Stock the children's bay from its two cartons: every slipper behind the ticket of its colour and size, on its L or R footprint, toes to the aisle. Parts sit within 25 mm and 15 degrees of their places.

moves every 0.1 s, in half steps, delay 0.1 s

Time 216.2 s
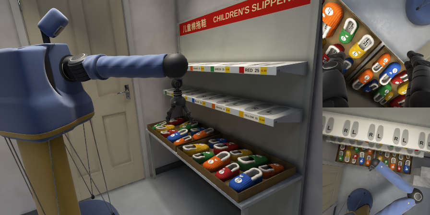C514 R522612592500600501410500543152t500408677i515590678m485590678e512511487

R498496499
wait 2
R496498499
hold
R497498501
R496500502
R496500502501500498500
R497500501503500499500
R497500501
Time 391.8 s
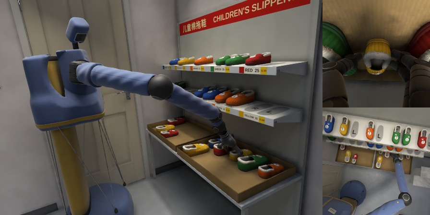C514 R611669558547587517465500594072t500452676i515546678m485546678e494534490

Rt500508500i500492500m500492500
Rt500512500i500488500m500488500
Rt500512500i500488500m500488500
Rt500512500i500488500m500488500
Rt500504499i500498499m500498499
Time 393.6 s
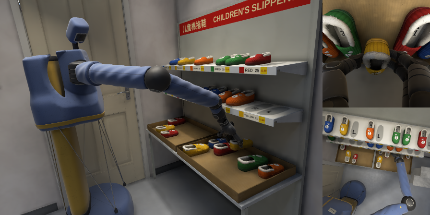C514 R611647558547587517465501594054t500462676i515538678m485539678e491523484

R497494501
hold
hold
R488496511500494500500
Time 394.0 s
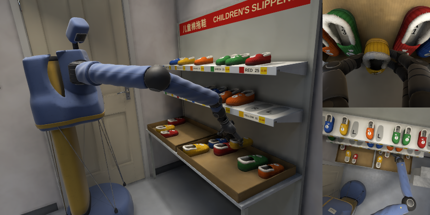C514 R610646557547587517465501594054t500462676i515538678m485539678e491523484

R472496522500486500500
R454496539500476500500
R440496551500470500500
R434496561500464500500e492494490
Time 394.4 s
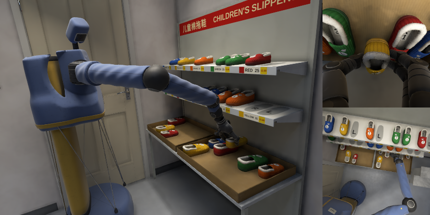C514 R602646565543587524451501587054t500462676i515538678m485539678e489522481

R430496563502462501500e498492496
R430496563502462501500
R427496564500460500500
R429496565502460501500
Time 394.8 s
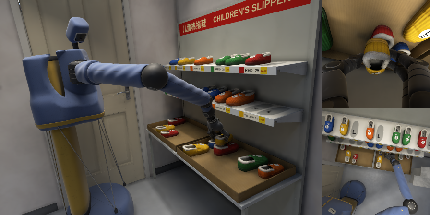C514 R586646579535587535428501569054t500462676i515538678m485539678e488520479

R429496565502460501500
R429496565502460501500e508498510
R429496568502460501500e514492519
R430496566500460500500
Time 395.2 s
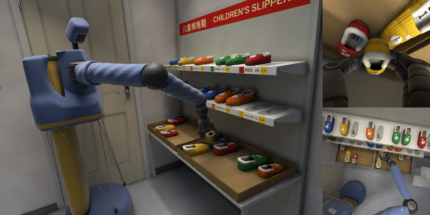C514 R571646593523587544411501545054t500462676i515538678m485539678e490519481

R431496564500462500500
R427500564502460501500
R430496563502460501500e522494532
R429496565502460501500
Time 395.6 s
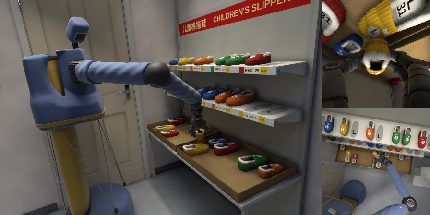C514 R556647607509587549401501517054t500462676i515538678m485539678e493518486

R429494568500462500500
R430496566499462502500
R430496566501460503500
R430498563502460501500e530492555
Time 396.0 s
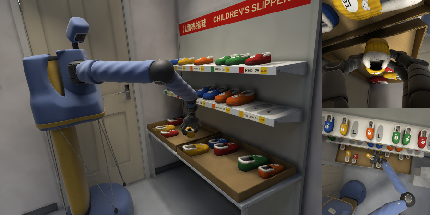C514 R540646622495587549401501488054t500462676i515538678m485539678e499517495

R429498565500462500500
R436502561500466500500
R445514552500470500500
R461544536500478500500
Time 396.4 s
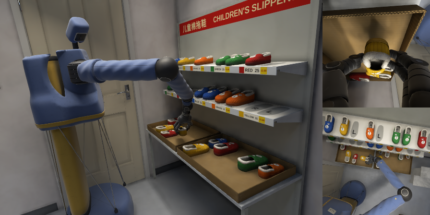C514 R527648634483587546407501463054t500462676i515538678m485539678e504516508

R476572520499488502500
R489582509e511548537
R496570502503498499500
R497550501501500498500
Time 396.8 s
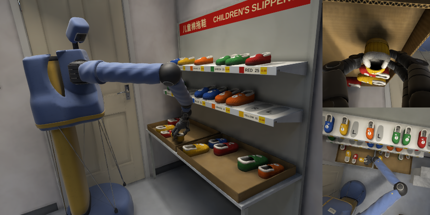C514 R524664637479587545410500457054t500462676i515538678m485539678e507525515

R498530499
R497512501
hold
hold
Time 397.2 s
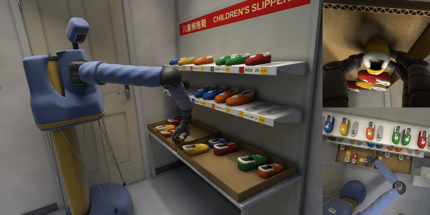C514 R523669637479587545409501458054t500462676i515538678m485539678e507528516

hold
Rt500509498i500493498m500492498
Rt500501500i500499500m500499500
Rt500498500i500501500m500501500
Rt500497500i500503500m500503500
Rt500497500i500504500m500504500
Rt500493500i500508500m500508500
Rt500488500i500512500m500511500
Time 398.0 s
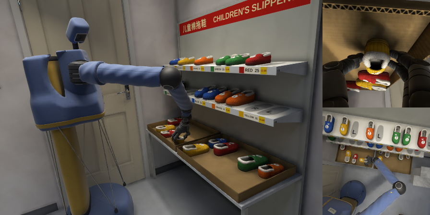C514 R523669637480587545409501458064t500456677i515543678m485544678e507528516

hold
hold
hold
hold
hold
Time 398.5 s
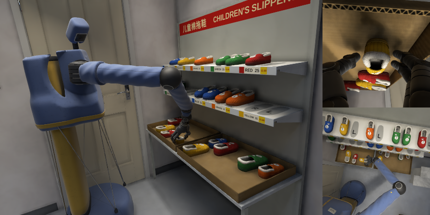C514 R523669637480587545409501458083t500446677i515552678m485552678e507528516

R498496503498500499500
R495492507492498497500
R494486513487498494500
R492482519480498491500
R488484521472498488500
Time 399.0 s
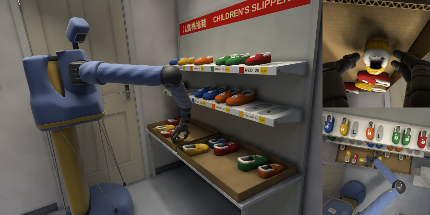C514 R523667639482590539410501457083t500446677i515552678m485552678e509524523

R487488525469498486500
R486496527467498485500e525468612
R487506525467498485500e519484613
R489510524470498484500e512512596
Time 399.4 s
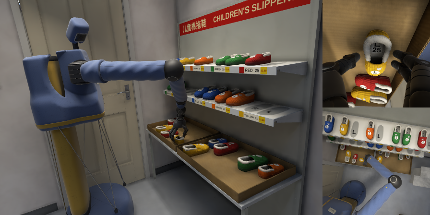C514 R521667643491598518410500456083t500446677i515552678m485552678e514518543

R489512519475498487500e506526579
R491514513481498492500
R495508511487498494500
R494506505492500494500
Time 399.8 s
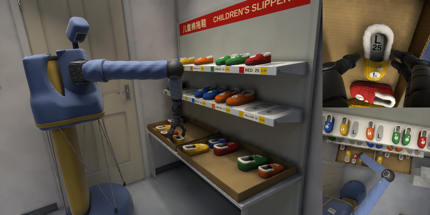C514 R519670646498600503411500455083t500446677i515552678m485552678e515521557

hold
hold
R500498500
hold
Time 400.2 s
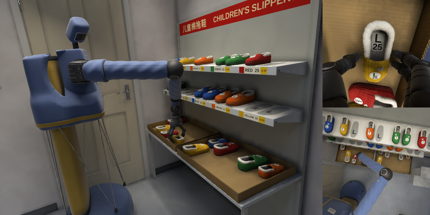C514 R519670646500600500411500455083t500446677i515552678m485552678e515521558

Rt500509500i500492500m500492500
Rt500512500i500488500m500488500
Rt500512500i500488500m500488500
Rt500512500i500488500m500488500
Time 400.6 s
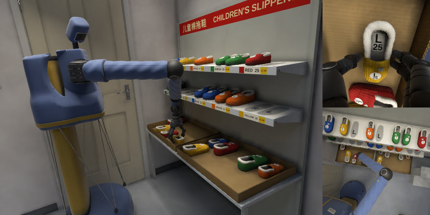C514 R519671647500600500411500455067t500455677i515544678m485544678e515521558

Rt500499500i500488500m500501500
Rt500506499i500496499m500495499
Rt500514497i500492498m500490498
Rt500522495i500489497m500486497
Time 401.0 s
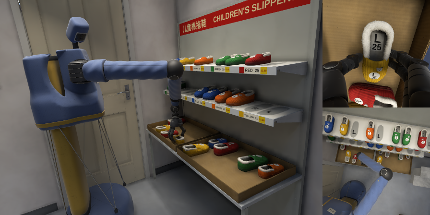C514 R519670646500600500411500455063t500455677i515540679m485542678e515521558

R497490501t500520495
R497478501t500520496i500486497m500484497
R499458502
R499440502t500519496
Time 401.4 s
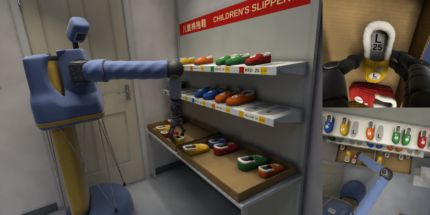C514 R519668646500600500411500455061t500458676i515540678m485542678e515518557

R499426502
R499424502
R499432502e499454494
R499452502
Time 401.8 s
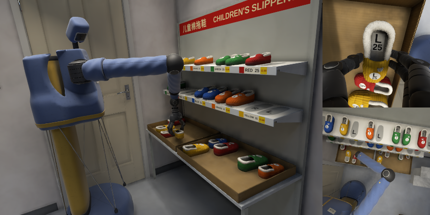C514 R519653647501600501411501455061t500458676i515540678m485542678e515508554

R499470502
hold
hold
hold
